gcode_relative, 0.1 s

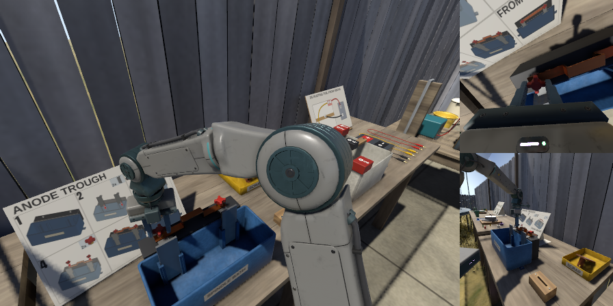R 385 375 164, -1 0 -100, 37 -93 0, 37. Base. Camera 12 155 657, 84 6 -53, 7 -100 0

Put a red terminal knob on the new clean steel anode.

G91 G1 X0.0 Y0.0 Z0.0 A0.0 B-0.1 C-10.9 S26.9
